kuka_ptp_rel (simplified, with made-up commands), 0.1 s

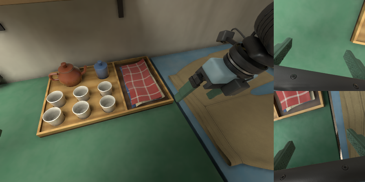R joints 116 57 -63 130 96 -90 63, 433 -189 918, 15 28 -95, 19 -95 -25, 109. L joints 125 92 -78 136 93 -94 55, 370 397 885, 14 2 -99, 19 -98 1, 109. Torso joints 297. Base. Head -5 49. Camera 230 -6 1193, 65 -5 -76, -8 -100 0

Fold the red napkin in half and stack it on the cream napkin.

R: PTP_REL {A1 -0.12, A2 -0.31, A3 -0.20, A4 -0.63, A5 -0.19, A6 -0.01, A7 -0.34}
L: PTP_REL {A1 -0.19, A2 -0.44, A3 -0.19, A4 -0.57, A5 -0.20, A6 0.08, A7 -0.14}
SET_base({forward -20.1, left -3.4, turn_left 0.01})
